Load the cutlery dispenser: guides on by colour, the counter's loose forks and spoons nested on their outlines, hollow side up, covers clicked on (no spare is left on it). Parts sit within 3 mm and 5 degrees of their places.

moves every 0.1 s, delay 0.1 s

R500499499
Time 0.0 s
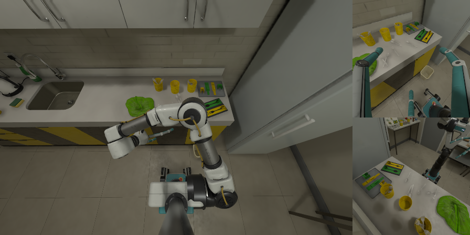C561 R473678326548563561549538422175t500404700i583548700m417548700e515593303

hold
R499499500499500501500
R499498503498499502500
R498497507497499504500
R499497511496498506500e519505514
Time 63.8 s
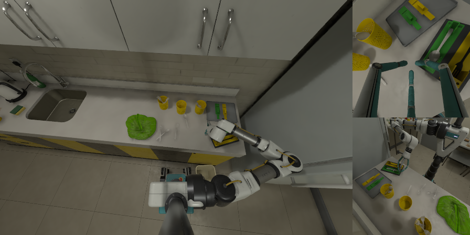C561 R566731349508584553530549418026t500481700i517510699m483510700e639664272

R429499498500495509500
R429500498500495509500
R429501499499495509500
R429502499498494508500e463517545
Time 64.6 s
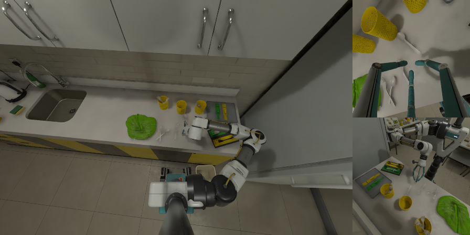C561 R517733349487587547531548418026t500481700i517510699m483510700e613675309

R445513504471498485500
R464514501479499488500
R481513499488499493500
R494510498496500497500
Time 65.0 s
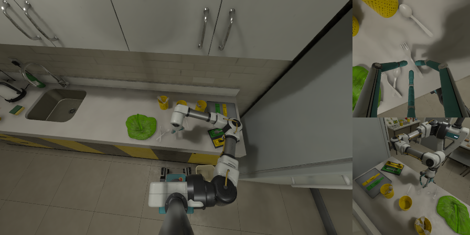C562 R499738348499599517537516409026t500481700i517510699m483510700e587676326

hold
hold
hold
hold
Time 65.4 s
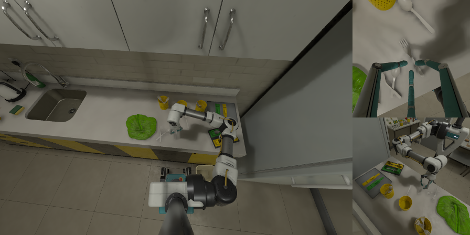C562 R498740348502599513538511408026t500481700i517510699m483510700e584677327

R501505499
R502512499
R503519498
R503522498
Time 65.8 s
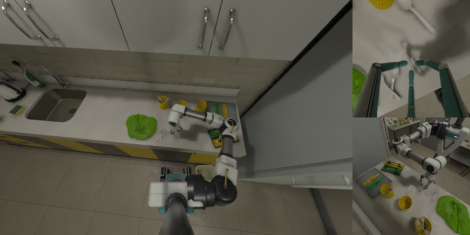C562 R498743348502599513538511408026t500481700i517510699m483510700e584678327

R502520498
R500515498
R499508499
hold
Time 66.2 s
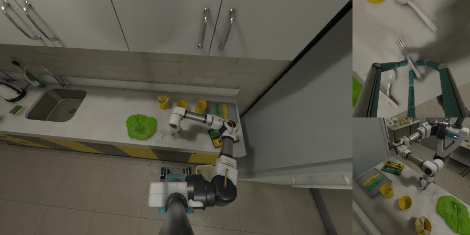C562 R499750348502599513538511408026t500481700i517510699m483510700e585681325

hold
hold
Rt500505500i496497500m504497500
R500499499
Rt500505500i496497500
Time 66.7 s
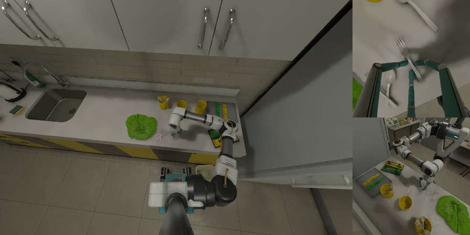C562 R499750348502599513538511408024t500482700i516509699m484510699e585682325

Rt500505500i496498500m504498500
Rt500505500i496498500m504498500
Rt500505500i496498500m504498500
Rt500501500i500500499m504498500
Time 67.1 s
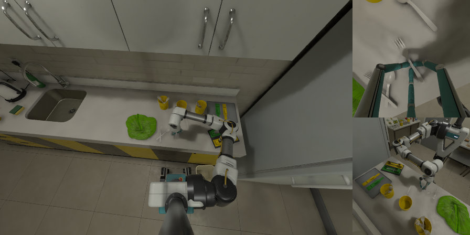C562 R499750348502599513538512408011t500489700i511507700m490506700e585682325

Rt500499500m505497500
Rm505497500
Rt500501500i499500500m501500500
Rt500506498i494497498m505498497
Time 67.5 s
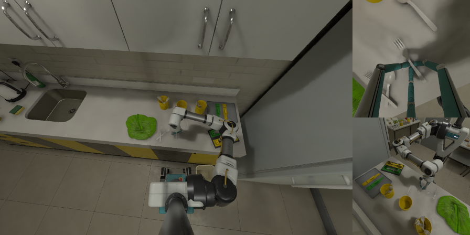C562 R499750348502599513538512408009t500489700i513507699m493503700e585682325

Rt500507498i492496498m507497497
Rt500506498m507497497
Rt500504499i492495497
hold
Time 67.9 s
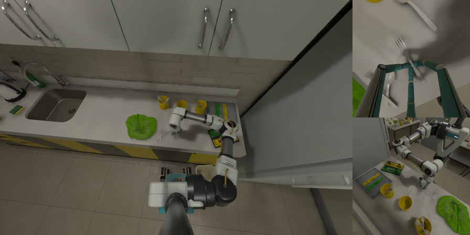C562 R499750348502599513538512408005t500493699i512507700m495502699e585682325

Rt500503499
Ri492496498
hold
hold
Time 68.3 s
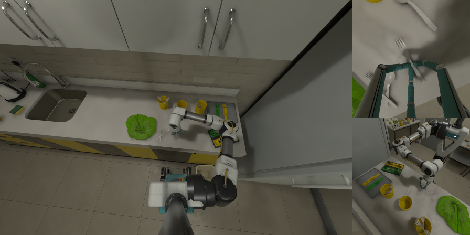C562 R499750348502599513538512408005t500493699i512506699m495502699e585682325

hold
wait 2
R499491499
R500482499501499501500i492496497m506499498
R507469497506496504500
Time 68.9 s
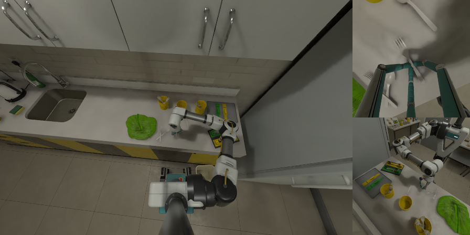C562 R499750347502599513538511408005t500493699i512507700m495502699e585682325

R518462494512491506500
R536462489522483507500
R551468485528476504500
R561476483527472497500
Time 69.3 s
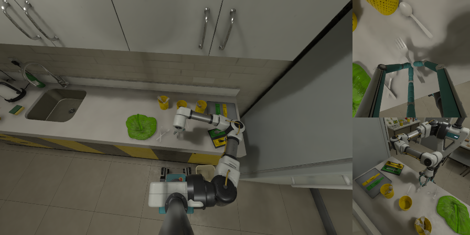C562 R504738347494597525545525414005t500493699i512507700m495502699e597676321

R564481482521470489500
R563485485511470482500m506500498
R563487488503471477500e547471449
R563489489497471475500
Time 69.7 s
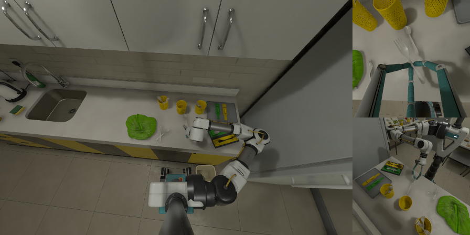C561 R525731344489587547573540444005t500493699i512507700m495502699e621669302

R563491489495471475500
R564493488494471476500
R565495488494470477500
R566496488495470478500
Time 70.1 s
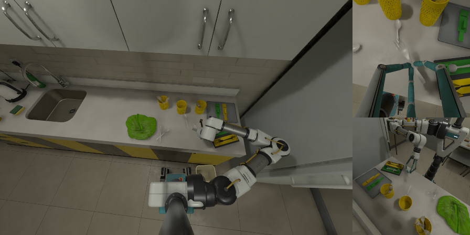C561 R545728340498590543593517468005t500493699i512507700m495503699e633661286

R566497488495470478500t500502499i491495496
R565499488496470478500
R565500487496469478500
R566502488493469481500
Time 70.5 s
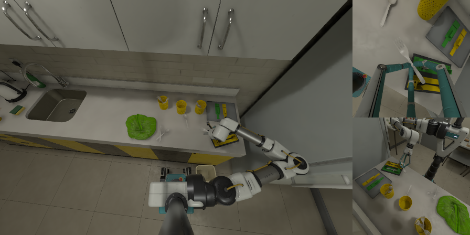C561 R568727336507592538600491503005t500493699i512507699m495503699e641658265

R567503489488468486500
R565505491480468496500
R562507494474469506500
R552509497472473514500
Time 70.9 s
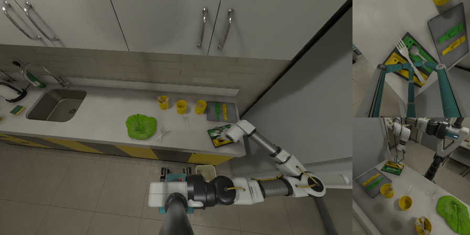C561 R594729332511595530586476545005t500493699i512507699m495503699e645656245

R540511499475479517500
R523512500483487514500
R511512500492493508500
R503508499
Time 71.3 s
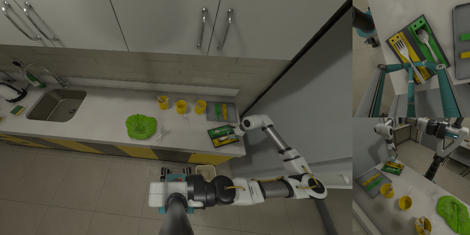C561 R608733329490599501572507569005t500493699i512507699m495503699e644657244

R499504498
R498501499
hold
hold
